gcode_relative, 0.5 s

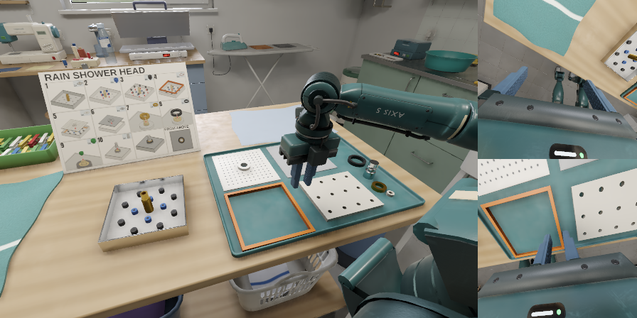R 343 -392 95, 1 0 -100, -31 -95 0, 22. L 481 244 253, 0 0 -100, 0 -100 0, 110. Base. Head -35 36. Camera 101 -50 442, 67 -46 -59, -57 -82 0

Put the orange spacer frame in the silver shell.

T1 G91 G1 X0.9 Y-3.6 Z-56.7
